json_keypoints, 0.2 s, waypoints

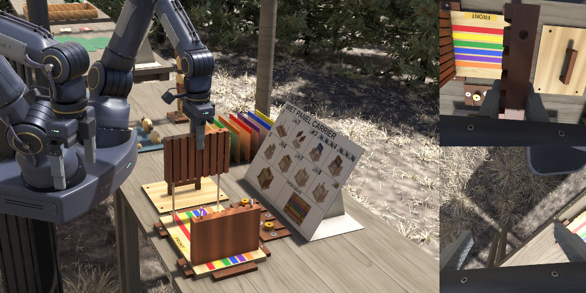R 269 -372 1141, 0 0 -100, 0 100 0, 110. L 391 53 1041, 0 0 -100, -65 76 0, 28. Base. Camera 800 -1221 1629, -24 88 -41, 96 27 2
{"right": {"points": [269.7, -371.9, 1261.1, 269.4, -436.9, 1141.1, 269.4, -306.9, 1141.1]}, "left": {"points": [391.2, 52.1, 1161.0, 376.0, 70.8, 1041.1, 406.9, 34.4, 1041.0]}, "base": [0.0, 0.0, 0.000]}

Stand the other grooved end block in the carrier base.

{"right": {"points": [269.5, -371.7, 1261.1, 269.2, -436.8, 1141.1, 269.2, -306.8, 1141.0]}, "left": {"points": [391.1, 52.3, 1158.4, 384.9, 60.3, 1038.4, 397.8, 45.1, 1038.4]}, "base": [0.0, 0.1, 0.000]}
